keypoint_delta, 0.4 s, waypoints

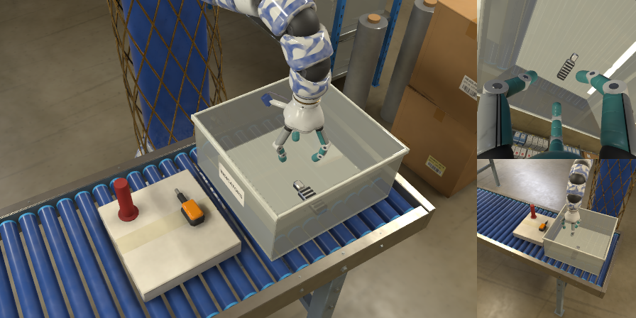R 149 792 768, -1 100 0, 85 1 53, 70, tips 0 -43 147, 37 22 146, -37 22 146. Camera 1818, 1 73 68, 100 -1 0

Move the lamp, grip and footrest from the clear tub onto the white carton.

R560576517503500500503498499t500499500i500500500m499500501
